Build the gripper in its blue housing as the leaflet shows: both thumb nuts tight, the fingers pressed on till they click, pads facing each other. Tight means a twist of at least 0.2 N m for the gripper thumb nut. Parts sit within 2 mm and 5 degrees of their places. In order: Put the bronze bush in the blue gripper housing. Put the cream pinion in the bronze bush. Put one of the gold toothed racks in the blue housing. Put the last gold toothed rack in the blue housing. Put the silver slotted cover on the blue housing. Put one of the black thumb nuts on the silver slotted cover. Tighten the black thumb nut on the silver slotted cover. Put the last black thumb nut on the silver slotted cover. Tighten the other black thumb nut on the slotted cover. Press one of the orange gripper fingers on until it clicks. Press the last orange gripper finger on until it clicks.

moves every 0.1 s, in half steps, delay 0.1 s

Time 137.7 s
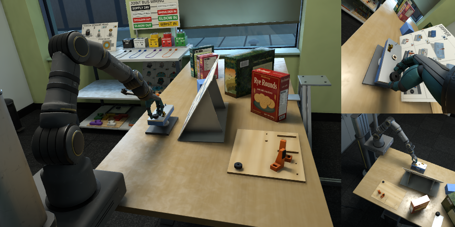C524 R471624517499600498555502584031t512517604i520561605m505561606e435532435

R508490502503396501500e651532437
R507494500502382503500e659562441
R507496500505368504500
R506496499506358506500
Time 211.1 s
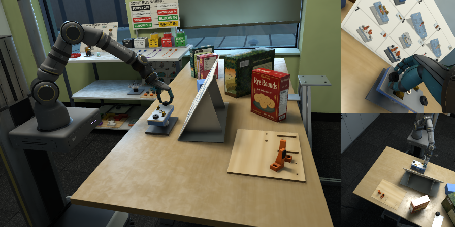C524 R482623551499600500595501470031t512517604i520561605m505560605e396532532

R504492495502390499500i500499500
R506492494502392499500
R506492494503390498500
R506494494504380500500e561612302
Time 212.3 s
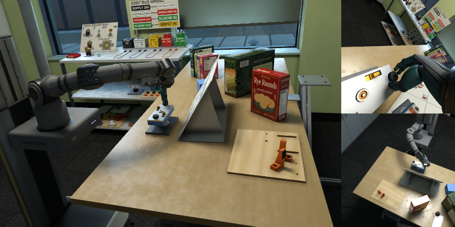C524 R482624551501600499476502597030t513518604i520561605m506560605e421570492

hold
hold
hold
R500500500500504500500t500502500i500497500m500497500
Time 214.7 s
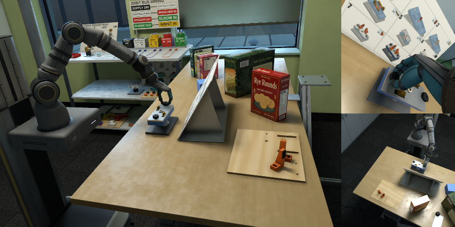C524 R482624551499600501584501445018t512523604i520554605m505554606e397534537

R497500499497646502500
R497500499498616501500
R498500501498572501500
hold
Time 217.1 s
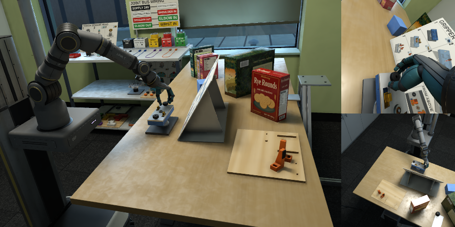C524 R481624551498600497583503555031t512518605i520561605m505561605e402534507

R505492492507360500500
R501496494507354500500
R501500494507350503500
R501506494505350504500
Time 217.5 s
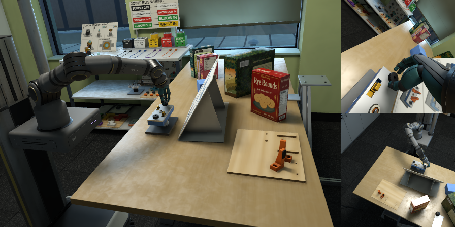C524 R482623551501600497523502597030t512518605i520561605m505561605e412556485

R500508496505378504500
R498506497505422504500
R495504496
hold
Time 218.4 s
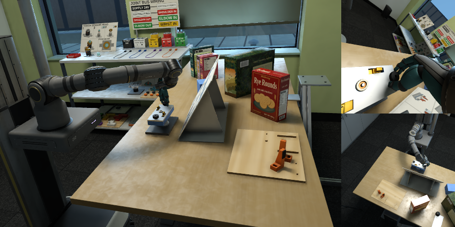C524 R482624551500600500460500592027t513519605i520559605m505559606e423573497

R499498498500534500500t500505500i500496500m500494500
R499500498500568500500t500500499i500496500m500499500e465466432
R498500497500604500500i500496500
R500496496500630500500t501504499i500499500m500497499
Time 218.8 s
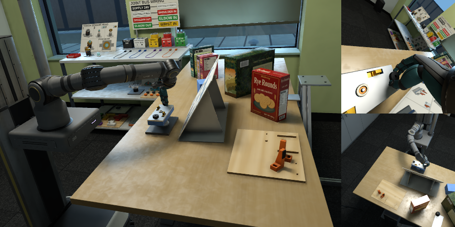C524 R482624551500600499476501597022t512521605i520556605m506555606e421570493

R501494494502642499500t501511498i499497499m500494498
R502494496502648499500t502516497i499495498m499491497
R501494497502646499500t502516496i499493498
R502492499501636497500i499493498m499491497
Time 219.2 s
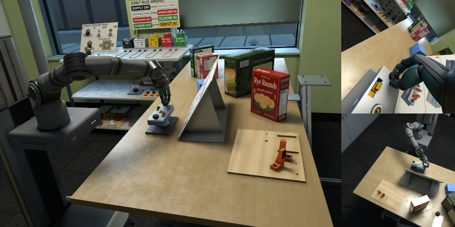C524 R482624551499600498546502589019t512523604i520555605m506554606e410553486

R502492499502622496500
R502492499502610496500e443424674
R502492499502604496500e450458658
R500494500501608497500e459484643
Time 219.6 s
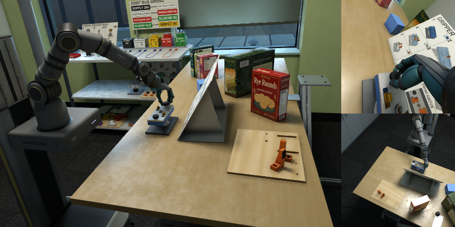C524 R482625551498600499593502538018t512523604i520555605m505554606e401533510

R500494500498616497500
R498496501498630497500
R498498501495640496500
R498500501495646496500
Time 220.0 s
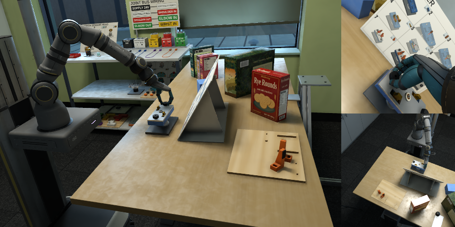C524 R481624550498600501595502468018t512523604i520555605m505554606e396533534

R497500502494648499500
R498500501497648499500
R500500500498644501500
R500500500498608501500
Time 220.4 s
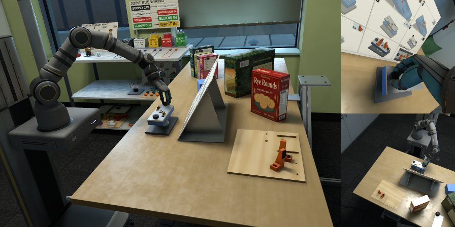C524 R482624551500600501543501410018t512523604i520554605m505554606e404545545

hold
hold
R497500499499508503500
hold
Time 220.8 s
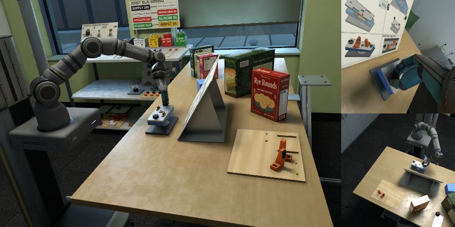C524 R482624551501600500508500400018t511523604i520554605m505554606e408552546

hold
hold
R498500501500496500500t501508498i499496499m500495498
R498500501500486500500t500501500i500499500m500499500
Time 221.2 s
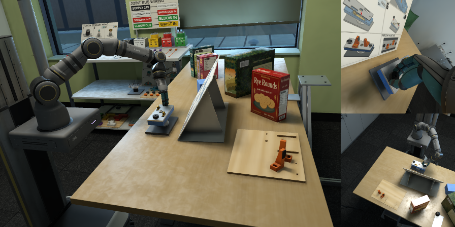C524 R482624551500600500507500400018t512523604i520555605m505554606e409553547

R498496501500448500500t500499500i500501500m500501500
R497494499500406500500t500498500i500501500m500501500
R497494499500372500500t499498500i500502500m500502500
R497494499500356500500t499497500i500502500m500502500
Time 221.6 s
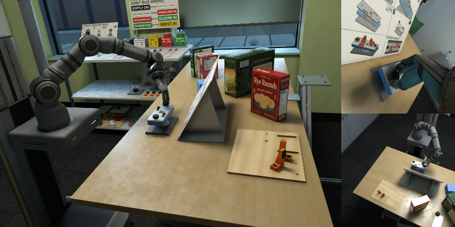C524 R482624551500600500528500404022t512522605i520556605m504556607e405547546

R499494498500350500500t500495500i500505500m500506499
R500494500500352500500t501497500i500503500m501505499
R502494499500360500500m501503499
R502494499503370501500
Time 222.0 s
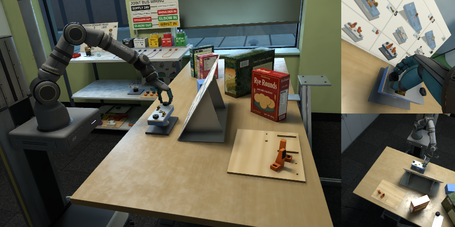C524 R482623551499600499592501461031t512517605i520560605m505561606e395532534

R502494496503382501500
R506492494502392499500
R506492494502396499500e543532334
R506492494503394498500
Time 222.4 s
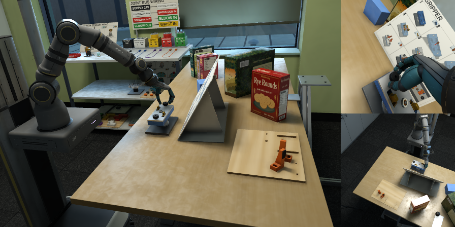C524 R481624551498600499598502519031t513517605i520560605m505561605e397531520

R506492494504386500500
R505492492506372499500
R503494493507362500500
R500496493507354500500
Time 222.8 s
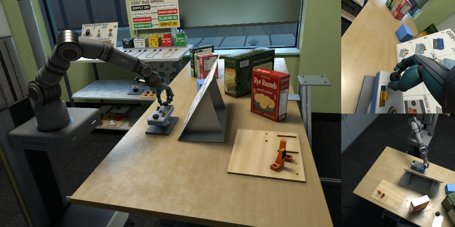C524 R481624551499600496569503572031t513517605i520560605m505561605e406543494

R501498494507352503500
R501504494505350504500
R501506497505370504500
R498506497505412504500
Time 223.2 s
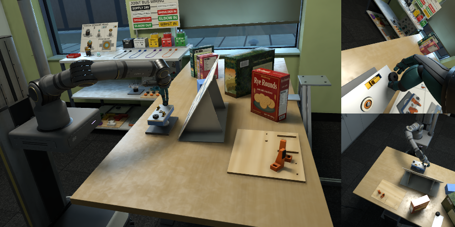C524 R482623551501600498497502600031t513517605i520560605m505561605e417566488

hold
hold
hold
R499500498
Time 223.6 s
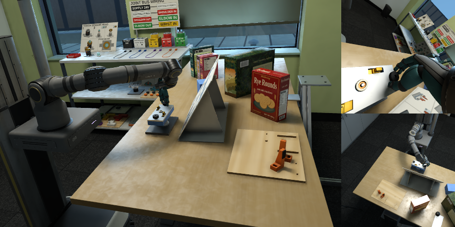C524 R482624551500600500460500592031t513517605i520560605m505561605e423573497

Rt500503500i500497500m500498500
R499500498498504501500t500506500i500494500m500495500
R499500498498508501500t500506500m500495500
R499498498500518500500t500505500i500494500m500495500
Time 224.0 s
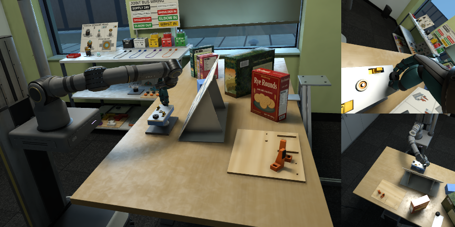C524 R482625551500600500460500592024t513521605i520557606m505558605e423573498

R497498499500530500500t500500499i500499500m500495500
R499500498500564500500m500497500
R498500497500600500500t501507499i499496499m500498499e448442417
R500498496500628500500t501513497i499494498m500497498
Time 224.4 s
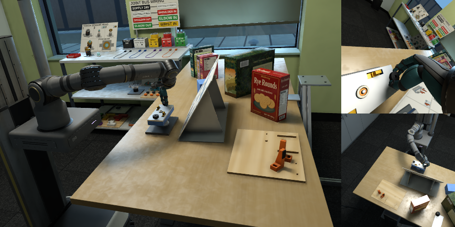C524 R482625551500600499480501598022t512521604i521555606m505555606e421571493

R500494496502642499500t502517496i498491497m500494497
R501492497502648499500
R502492499502648499500m499493497
R502492499501638497500
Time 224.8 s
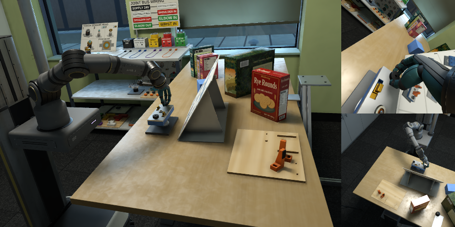C524 R482625551499600498553502585019t512523604i520554605m506555605e411554485

R502490499501624497500
R503490498501610494500e442420675
R502490499501602494500
R502492499500606496500
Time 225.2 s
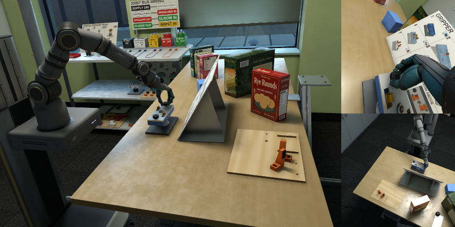C524 R481625551498600499596502526018t512523604i520554605m505554605e399532516

R500494500500616496500
R500494500498630497500
R498496501497640495500
R498498501496646498500
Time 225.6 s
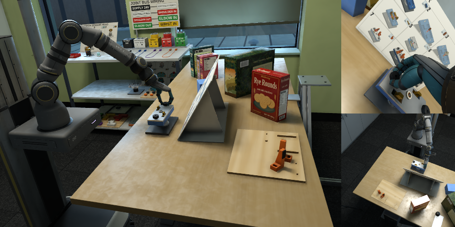C524 R481625551498600501595502470018t512524604i520554605m505555605e396532531

R497500502496648498500
R497498499497648499500e562590558
R499498498496646500500
R499498498497612502500
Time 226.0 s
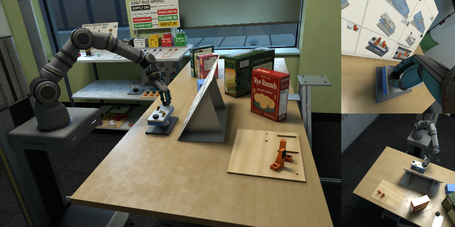C524 R482625551500600501545501411018t512523604i520554605m505554605e401541543

R497498499497568502500
R497498499
hold
Rt503511497i499493498m500496498
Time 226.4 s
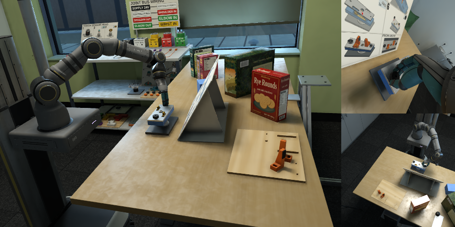C524 R482625551500600500507500400018t511523604i520554605m505555605e409552546

Rm500496499
Rt502506498i500496499m500498499
R497498499500494500500t500501500i500499500m500499500
R497498499500476500500t500499500i500501500m500501500
R497494499500434500500t500499500i499501500m500501500
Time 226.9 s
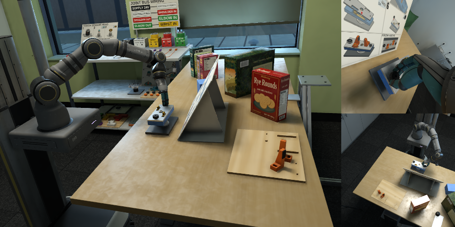C524 R482625551500600499507499400020t512522604i521555605m505555605e409553546

R498492501500394500500t500498500i499502500m500502500
R497492499501366502500t499498500i500502500m500503500
R497494499501354502500t500496500i500504500m500505500
R499496498501352502500m500503500
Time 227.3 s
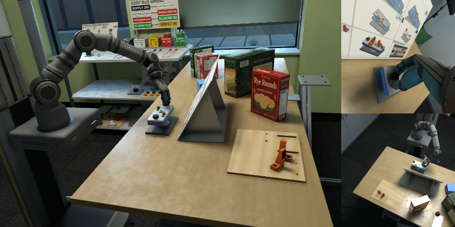C524 R482624551500600499550500414024t512520605i520557606m505557605e402542543

R500496500503354501500t501498500m501502500
R502494499503364501500
R501494497502374499500
R504492495502384499500
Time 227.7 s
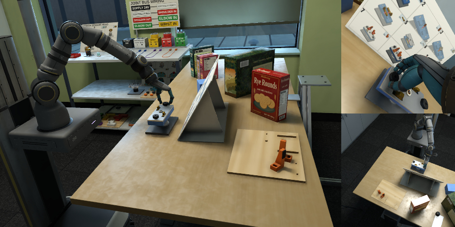C524 R481624551498600500597502476030t512518604i520560606m505561605e396532532

R504492495502392499500
R506492494502394499500
R506492494504392500500e553574312
R506492494506382499500
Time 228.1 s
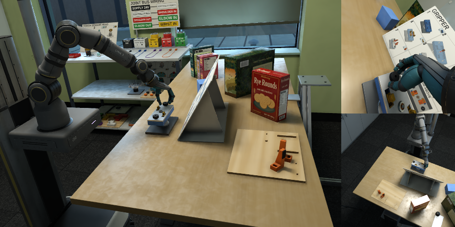C524 R481624551498600497593503537031t512518604i520560606m506561605e400532512

R505492492507370500500
R503492493509360499500
R501496494507354500500
R501502494506350501500
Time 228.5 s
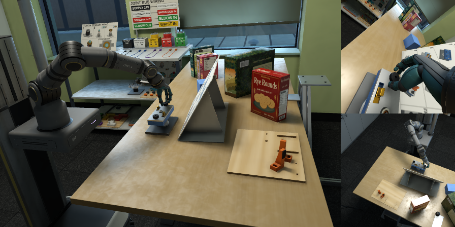C524 R481624551499600497549503587031t512518604i520560606m506561605e409551487

R502506496504352502500
R498508497505382504500
R496506498503426505500
hold
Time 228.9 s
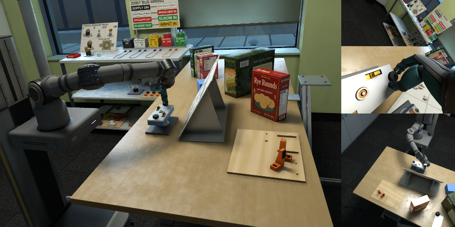C524 R482624551502600499473501596031t512518604i520560606m506561605e421570493

hold
hold
hold
R499498498500504500500t500505500i500495500m500496500
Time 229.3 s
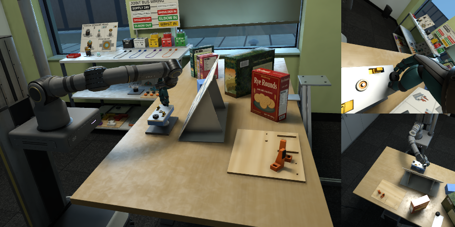C524 R481625551500600500459500591031t512518604i520560606m506561605e423573498

R499498498500510500500t500506500i500494500m500495500
R499498498500520500500i500494500m500495500
R499500498500534500500t501500500i500493500m500495500
R499500498500568500500i500498500m500495500
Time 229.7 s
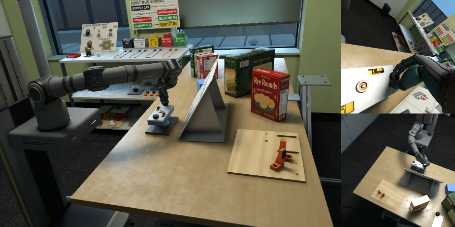C524 R481625551500600500463500593022t512521605i520556606m506557605e422572496

R498500497500602500500t501504499i500497499m500498499e447442418
R501496494500630500500t501511497i499496498m500497498
R501494494502642499500t501516496i499493497m499495497
R502492496502648499500t501515496i498492497m499493497
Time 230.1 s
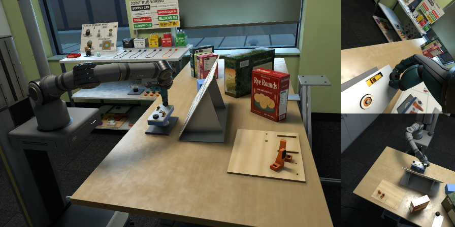C524 R481625551500600498508502600020t513522604i520554606m506555605e416565486

R502492496502646499500i498491497
R503490498501634497500
R503490498502620496500
R503490498502608496500
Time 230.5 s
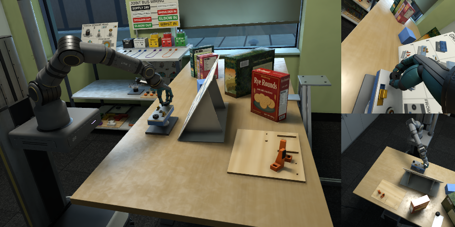C524 R481625551498600498576503565018t512523604i520554605m505554605e405541496

R502492499502602496500
R501492497501606497500
R499492498500612496500
R499494498498624497500e484516611
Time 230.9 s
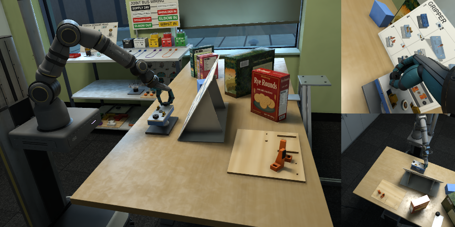C524 R481625551498600500599502513018t512523604i520554605m505554605e398531522

R497496499495636496500
R497498499496644498500
R496500500494648499500
R497500499494650499500
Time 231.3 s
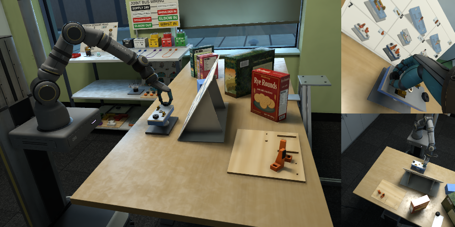C524 R482625551499600501584502445019t512523604i520554605m505555605e397535538

R499498498496648500500
R499498498498616501500
R497498499500570500500
hold
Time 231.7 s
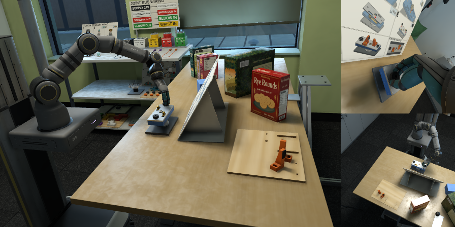C524 R482625551500600500520500402018t512523604i520554605m505554605e406549547

R497498499t502511497i499493498m500495498
Rt502510498m500496499
Rt502512497m500495498
Rt501508498i499495499m500497499
R497498499500496500500t500502500i500499500m500499500
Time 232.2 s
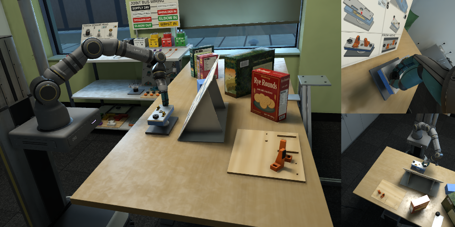C524 R482625551500600500507500400019t512523604i520554605m505555605e408553547

R497498499500480500500t500499500i500501500m500501500
R497494499500438500500t500498500
R497492499500398500500t500498500i499502500m500502500
R497492499500368500500t500497500i500502500m500503500
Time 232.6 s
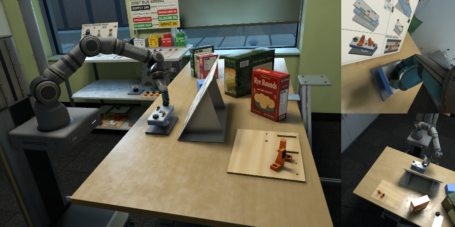C524 R482625551500600500523500403022t512521604i521556606m505556605e407550547

R497494499500354500500t500496500i500504500m500504500
R500496500501350502500t500497500
R500494500501352502500t500499500i500503500
R501494497501362502500
